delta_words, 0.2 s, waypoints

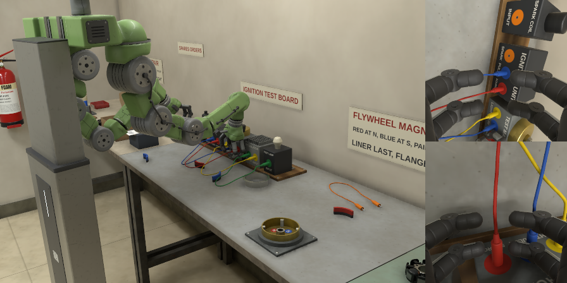R 44 628 1798, -15 95 26, -48 -30 83, 25, tips 18 -21 131, 18 21 130, -18 20 131, -18 -21 130. L -151 522 1952, 50 75 43, 55 -66 51, 25, tips 19 21 131, 18 -21 130, -18 -21 130, -18 21 131. Base. Camera 673, -2 30 95, 100 5 0

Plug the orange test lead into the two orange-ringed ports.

R right 3 up 2 close 1t500500500i500500500m500500500r500500500 L right 0 close 1t500499500i500500500m500500500r500499500 B500500500
